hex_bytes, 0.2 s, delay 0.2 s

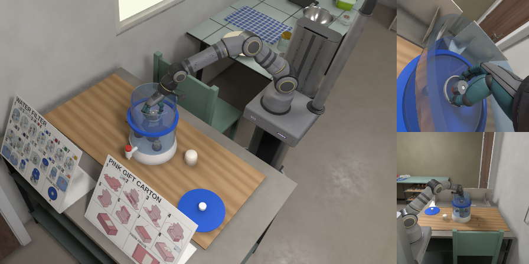R -65 1091 1035, 2 100 2, -89 3 -45, 40, tips 13 13 104, 20 65 106, 6 65 105. Base. Camera 1317, 9 75 66, 99 -11 0

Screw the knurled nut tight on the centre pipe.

8037F97FE7F58056A37EE800800800800800800800800800800800800
